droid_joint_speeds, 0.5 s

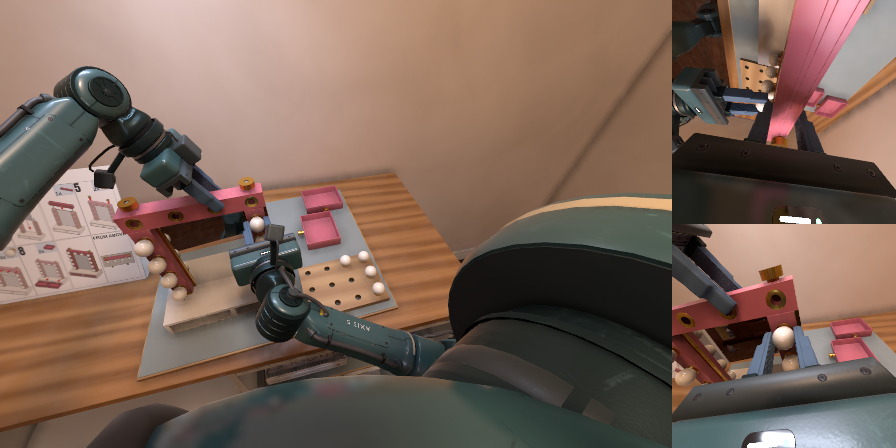R joints 5 14 -41 121 -56 -65 -120, 489 -133 240, 97 -22 -9, -22 -98 -1, 28. L joints 81 -1 -62 53 86 -91 124, 542 -85 298, -11 -43 -90, 96 -29 2, 31. Torso joints 433. Base. Head -35 44. Camera 96 -47 605, 59 -41 -69, -57 -82 0

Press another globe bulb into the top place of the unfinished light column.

[0.00, -0.01, 0.00, -0.01, -0.02, 0.00, 0.01, 0.64, 0.00, 0.00, 0.00, 0.00, 0.00, 0.00, 0.00, 1.00, 0.000, -0.001, 0.000, -0.001, 0.00, 0.00]
